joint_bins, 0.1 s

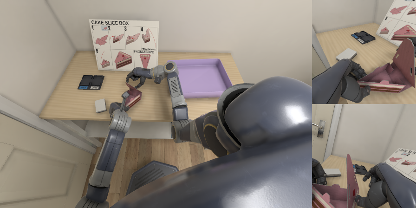R joints 11 25 12 74 63 -79 -55, 571 -160 88, 17 59 -79, 74 46 50, 25, tips 15 19 124, 15 75 125, 6 43 74, -9 41 66, -21 39 59. L joints -33 12 -13 91 -28 -67 99, 485 -70 34, 31 -54 -79, -80 -59 9, 18, tips 16 -33 123, 21 -67 125, 4 -66 125, -13 -63 121, -27 -65 109. Torso joints 586. Base. Camera 92 -36 633, 46 -27 -85, -51 -86 0

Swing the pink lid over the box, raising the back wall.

128 128 127 128 129 127 127 68 128 128 128 128 128 128 128 128 128 128 128 128 128 128 128 128 128 128 128 128 128 128 8 128 128 128 128 128 128 128 128 128 128 128 128 128 128 128 128 128 128 128
